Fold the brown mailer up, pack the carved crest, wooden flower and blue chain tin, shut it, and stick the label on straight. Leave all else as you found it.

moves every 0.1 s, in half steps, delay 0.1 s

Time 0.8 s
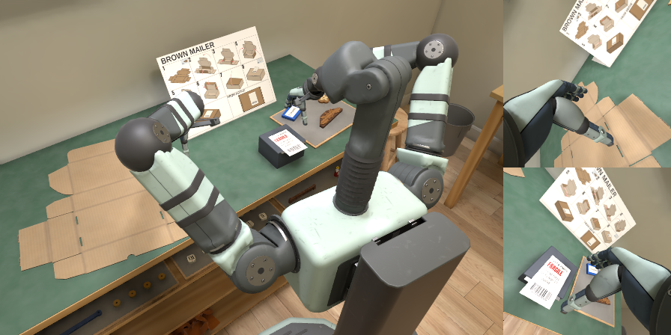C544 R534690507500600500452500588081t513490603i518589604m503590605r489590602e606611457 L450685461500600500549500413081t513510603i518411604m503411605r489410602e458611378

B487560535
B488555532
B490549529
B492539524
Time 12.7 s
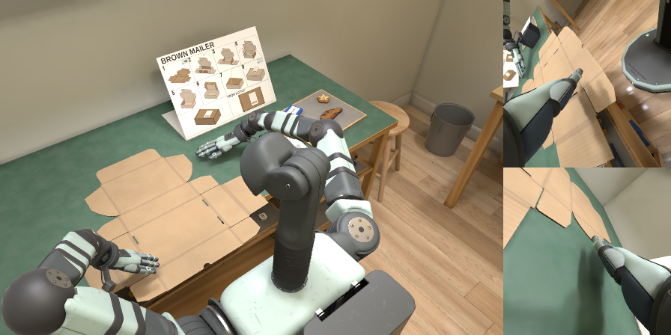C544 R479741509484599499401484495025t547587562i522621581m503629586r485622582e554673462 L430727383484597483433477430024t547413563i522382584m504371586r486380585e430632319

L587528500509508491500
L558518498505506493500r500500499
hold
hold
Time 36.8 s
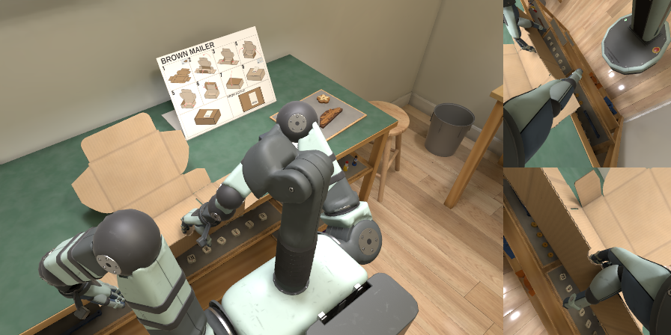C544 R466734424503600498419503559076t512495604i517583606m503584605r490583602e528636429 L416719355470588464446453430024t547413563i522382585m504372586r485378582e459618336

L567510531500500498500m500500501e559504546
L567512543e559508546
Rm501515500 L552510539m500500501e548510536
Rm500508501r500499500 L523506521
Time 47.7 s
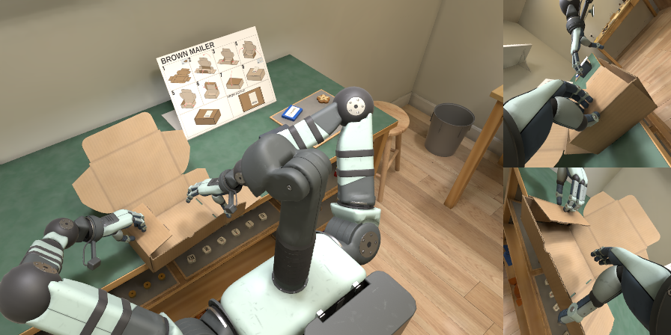C544 R475713432492600500409493541081t512479597i518600597m503601599r490601596e559632436 L428716412525593525432535436021t513473603i518439605m503441604r490444602e417645331

Lt500501500
hold
hold
R507498505503498504500 L499508496498500502500t499506501i500499500m500499501
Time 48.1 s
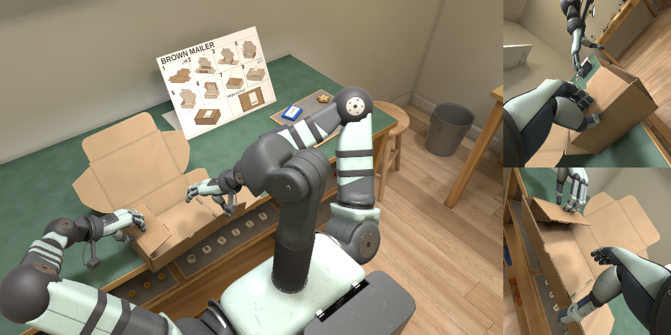C544 R474713432492600500409493542081t512479597i518600597m503601599r490601596e559632436 L428716412526593525432536436023t513476603i518440605m503441605r490439602e417645330

R512496516505492509500 L499512496496500503500
R523492537509480519500 L501512496
R535490558510468527500
R540490571510462531500
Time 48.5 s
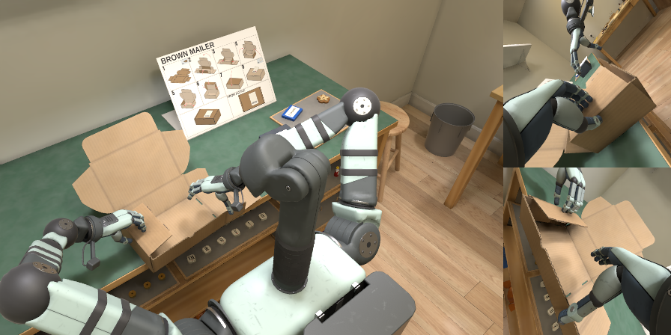C544 R476712436485599503407485535081t512479597i518600597m503601599r490601596e567635440 L427716411525594525431535436030t512481604i518437605m503439605r490438602e418645331

R538492569512462529500
R524496543509476519500 Li500503500m500500501
Lm500499501
Lm500498501
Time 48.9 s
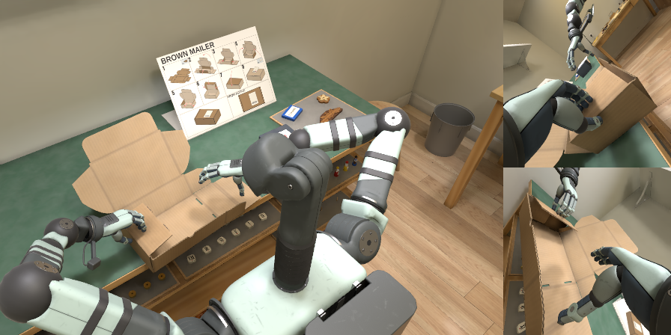C544 R483711449466594503407466510081t512479597i518600597m503601599r490601596e590655448 L428716412525594525431535436029t512481604i518439605m503441605r490438602e417645330

hold
Li500503500
Rt514508504i500504498m500502500 Li500504500
Rt540532503i502510493m500506499r499504498
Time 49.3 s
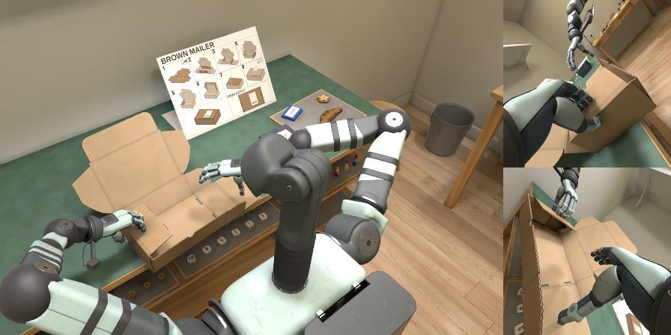C544 R483711449466594503407466510081t513479597i518600597m503601599r490601596e590655448 L427716411525594525432535436031t512482604i517438605m503440605r490438602e418645331

Rt553558491i504516488m500519494r498510495
Rt541578473m500524488r496516490 Li501504499
Rt506581462i503509492m501519490r497514491 Li501505499m501498501
Rt485558470i501506494r497509493
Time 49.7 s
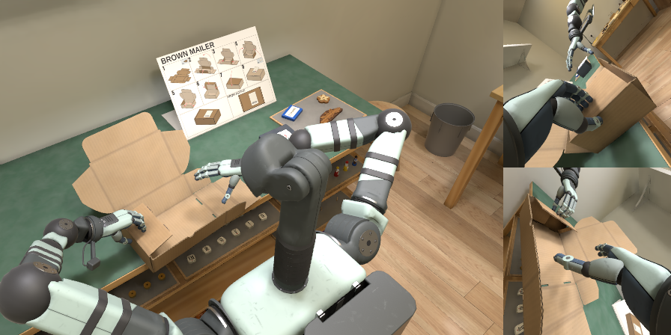C544 R483711449466594503407466510066t570541586i521616586m503622591r487613589e590655448 L427716411525594525432535436030t512482604i518438605m503440605r490438602e417645331

Rt478533483m500503498r499505496
Rt486511497m500502498r499503496
R505502507500498500500t492504501 Li500506499
R530512554501486492500t495502501
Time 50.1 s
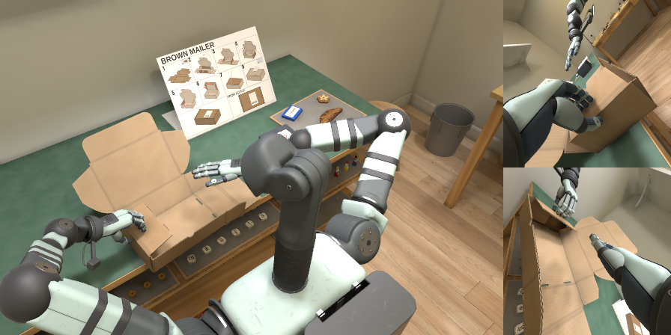C544 R483711449466594503407466510026t551586562i522620582m504628587r485621583e590655448 L427716412525594525432535436030t512482604i518438605m504440605r490438602e417645331

R557522605502474486500
R571528629501468482500 Lm500498502
R567530628502468484500t501500500r500500501 Li499505500
R535532620501472490500t501500500 Lm499497502
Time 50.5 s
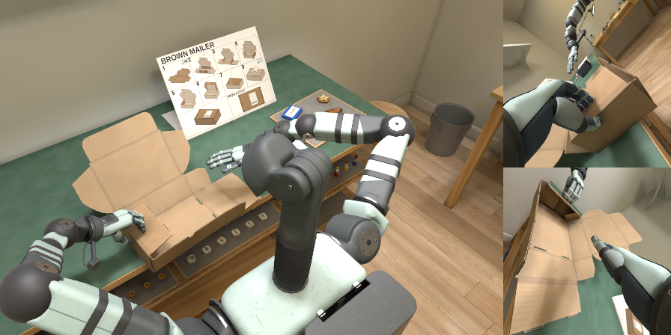C544 R495716471476597499403476492025t547587563i522620582m504629586r485621582e594660449 L427716412525594525432535436029t512482604i518440605m504440605r490438602e418645331

R499536609499480496500r500500501
R454540600499490504500t498501500
R420542590498496514500t499501500
R402542581497500519500
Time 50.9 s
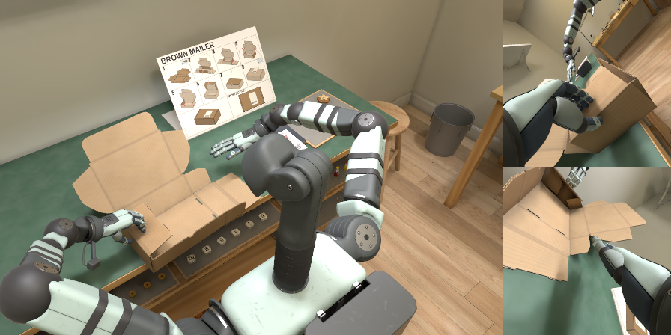C544 R491724493476597495405475480025t547587563i522620582m504629586r485621582e580662456 L427716411525594525431535436029t512482604i517440605m503440605r490438602e418645330

R401540571497500519500r500500499 Lm500496501
R399534543497496519500 Li500503499
R398526509497492519500
R398514466497488519500 Lm500496502
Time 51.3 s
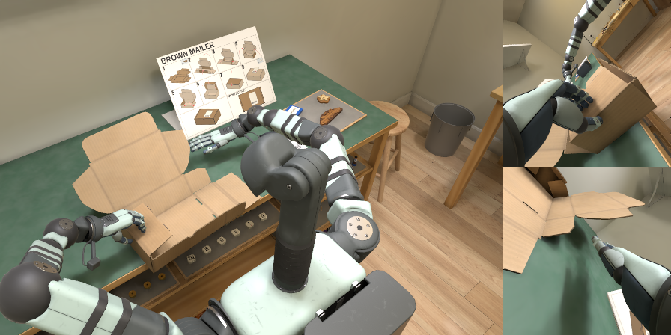C544 R470732505464593490410463477025t547587562i522620582m504629586r485621582e555679463 L427716411525594524431535436029t512482604i517440605m503440605r490438602e418645330

R398506436495484519500
R401500417493482523500
R405494413492482525500 Li500503500m501496502
R430472423493482519500
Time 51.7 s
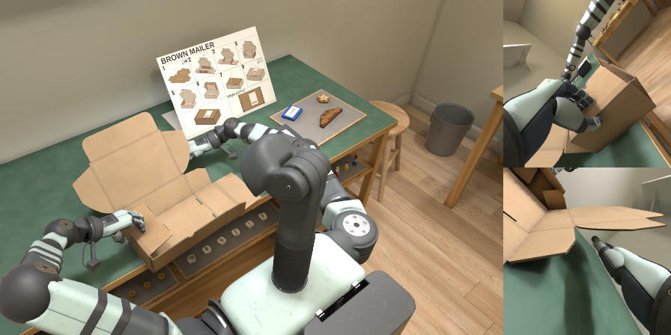C544 R448733491452586481420449469025t547587562i522620582m504629586r485621581e541690461 L427716411525594525431535436030t512482604i517440605m503439605r490438602e418645330

R461446441495482511500
R485438454499480504500
R499444462500478502500 Li500502500
R507452467503478495500 Li500501500
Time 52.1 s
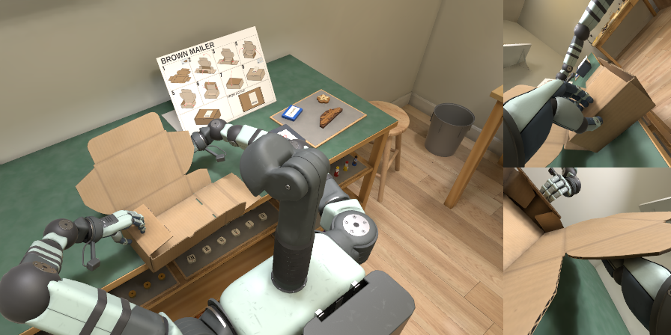C544 R439723478450582472429443460025t546587563i522620582m504629586r485621581e535689459 L427716411525594524431535436030t512482604i518441605m504438605r490438602e418645330

R514458470507476491500 Lm500498502
R520462471508480487500
R527468474510484486500 L504510497496500501500i500501500
R529472476510488486500 L502510498m499501501
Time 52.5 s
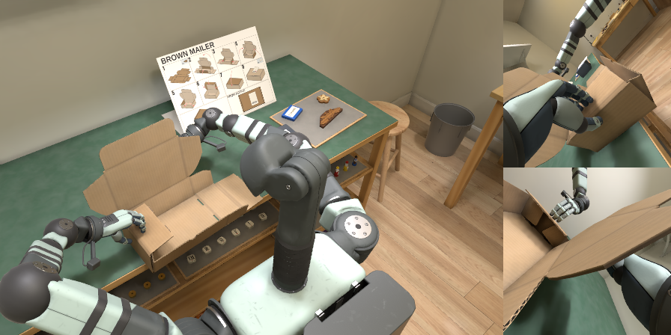C544 R442714472461586469432450446024t545588563i522620582m504629586r485621581e533682458 L427716411525594525431535436031t512482604i518440605m504436606r490438602e418644330

R529478478508492489500
R520486485505496493500t503499499 Li500499500m499504500
Lm499504499
Li500498500m499505499
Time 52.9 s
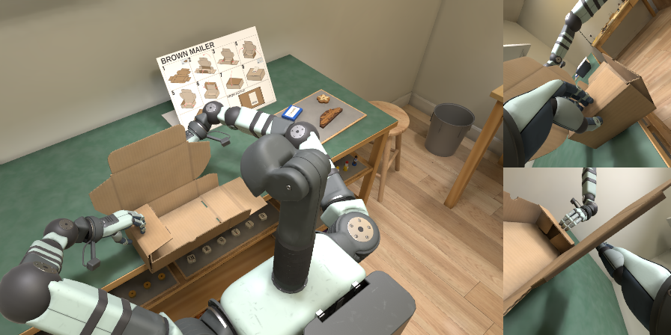C544 R447711469468590472432457441024t545588563i522620582m504629586r485621581e537673458 L427716411525594524431535436031t512482604i518441605m503436606r490438602e418644330

Rt501500500 Li500497500
Rt502500500 Lm500505499
Lm500506499
Rt503499500
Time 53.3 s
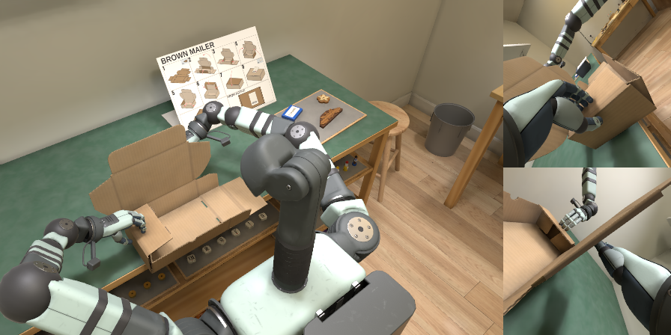C544 R447711469468590472432457441024t545588562i522620582m504629586r485621581e537673458 L428716411525594524431535436031t512482604i518440605m503437605r490438602e418644331

R504500499t504499500 Li500497501
Lm500506499
Rt504498500 Lm500507499
Rt503499500
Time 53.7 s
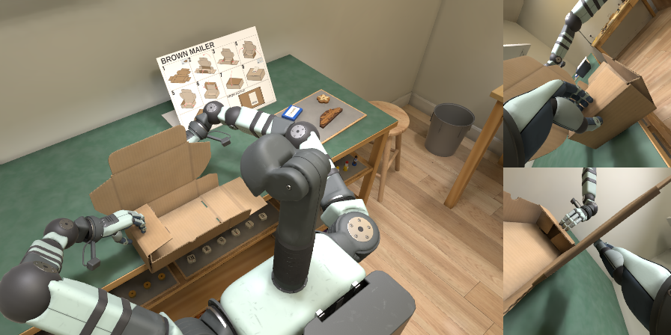C544 R448711469468590472432457441024t546588562i522620582m504629586r485621581e538673458 L427716411525594524431535436030t512482604i518440605m503438605r490438602e418644331

hold
R502500498502500500500t503499500 L502510502498502502500i500499500m500503500r500501500
L505512505496510503500
L507514509495516505500t500501500i500497500m500501500r500499500
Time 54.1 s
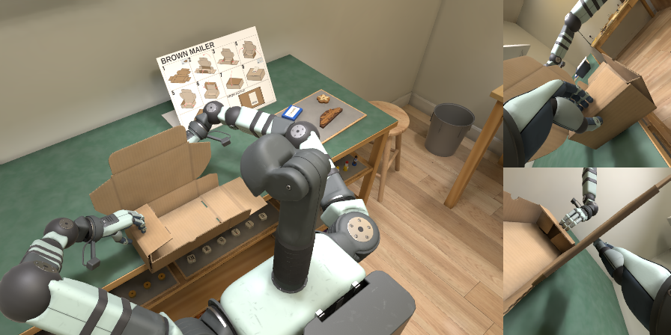C544 R448711469468591472431458441025t547587562i522620582m504629586r485621581e538673458 L428716411525594524430535438029t512482604i518440605m503440605r490439602e418644331

Rt503498501 L507518507493510507500
L507522505491502507500i500495501m501498501
Rt502499501 L507524503491500507500m500498502
Li499495502m500497502
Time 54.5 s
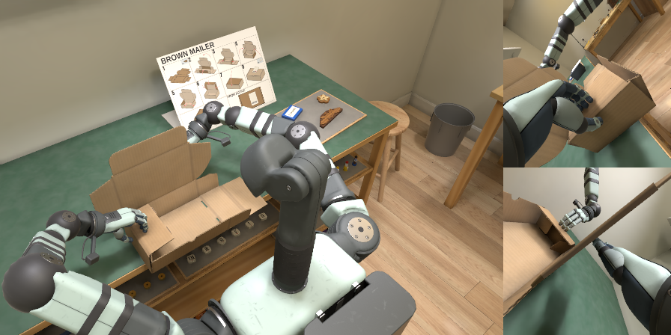C544 R448711469468591472432458441025t547587563i522620582m504629586r485621581e538672458 L428716413523595519425530441029t512482604i518440604m503441604r490438602e418644335

R500502502500500500500 L500500502500500500500
Rt503499500 Li499494502m500496503
R502498500t501500500
Lm500496502
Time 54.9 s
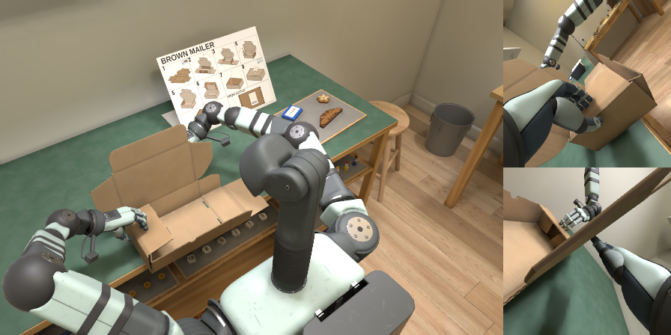C544 R447711469469591472431458441026t549586563i522620582m504629586r485621581e537673458 L428716413524595519425531442032t512482604i517436606m504441605r490438602e418644335

L504504497i500501500
Li501503499m500495502
R502500500t499501499 Lm500494502
hold
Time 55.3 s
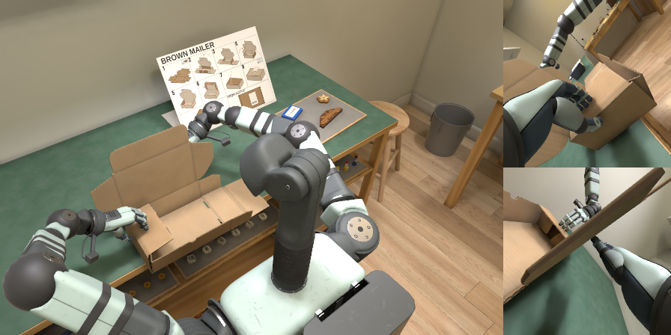C544 R448711469468591472431458441026t548586563i522620582m504629586r485621581e538672458 L428716413523595520425530442032t512482604i517437606m504440605r490438602e419644335

L504506499i500501500m500494502
R504502501498502502500 L504508497
R512514516495516509500 L502512498m500494502
R519528534490530516500 L502514498
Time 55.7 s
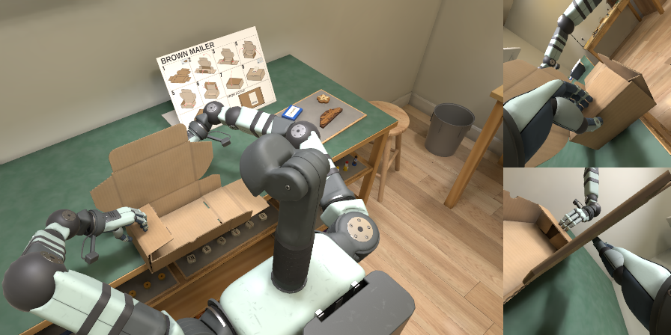C544 R448711469467590472431456442025t547587562i522620582m504629586r485621581e538672458 L428716413523595520425530442032t512482604i518437605m503439605r490438602e419644335

R523538545490534516500
R523542551492532513500 L504512499i500503500
R535542560497528507500
R552540567502528498500
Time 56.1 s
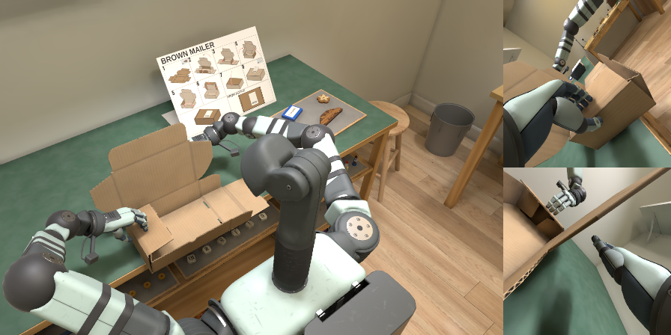C544 R452719480452584476424446463025t547587562i522620582m504629586r485621581e549678462 L428716413523595520425531442033t512482604i518437606m504438605r490438602e418644335

R573536572504524487500 Li500504499
R591528570507520479500
R603512542507514477500
R609498511507510479500 Li500504500m500495503
